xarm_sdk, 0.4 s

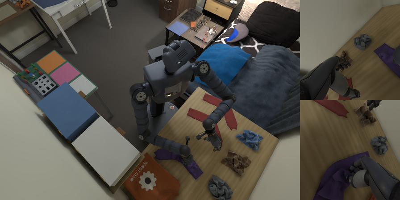R 513 -81 21, -16 -35 -92, 63 68 -37, 0, tips 16 44 123, 21 59 126, 4 55 125, -13 52 122, -28 54 109. L 517 119 122, 0 0 -100, -97 -26 0, 80, tips 15 1 125, 21 -94 126, 4 -94 125, -13 -94 122, -28 -94 107. Base. Camera 553 -333 1310, -41 15 -90, 41 91 -3
right.set_servo_cartesian([512.8, -81.2, 21.2, -158.1, 6.2, 139.6])
right.set_gripper_position(0)
right.move_thumb(16.0, 44.1, 122.7)
right.move_index(20.8, 58.7, 126.0)
right.move_middle(3.7, 55.1, 124.7)
right.move_ring(-12.6, 52.2, 121.9)
right.move_little(-27.8, 54.2, 109.2)
left.set_servo_cartesian([517.2, 118.8, 122.0, 179.8, 0.0, -75.0])
left.set_gripper_position(709)
left.move_thumb(14.7, 1.2, 124.8)
left.move_index(21.1, -93.9, 125.8)
left.move_middle(4.1, -93.9, 125.4)
left.move_ring(-12.6, -94.4, 121.9)
left.move_little(-27.8, -94.1, 107.4)
base.move(0.0, 0.0, 0.0)

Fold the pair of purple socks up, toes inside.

right.set_servo_cartesian([514.2, -78.4, 14.5, -157.9, 5.5, 139.2])
right.move_thumb(17.1, 54.4, 118.6)
right.move_index(20.2, 49.0, 122.8)
right.move_middle(4.0, 52.7, 123.7)
right.move_ring(-12.6, 51.4, 121.9)
right.move_little(-27.8, 53.2, 109.2)
left.set_servo_cartesian([516.9, 118.6, 121.8, 179.7, 0.0, -75.0])
left.set_gripper_position(707)
left.move_thumb(14.7, 1.1, 124.8)
left.move_index(21.1, -93.2, 125.8)
left.move_middle(4.1, -93.3, 125.4)
left.move_ring(-12.5, -94.2, 121.9)
left.move_little(-28.1, -95.8, 107.2)
base.move(0.1, 0.0, 0.0)
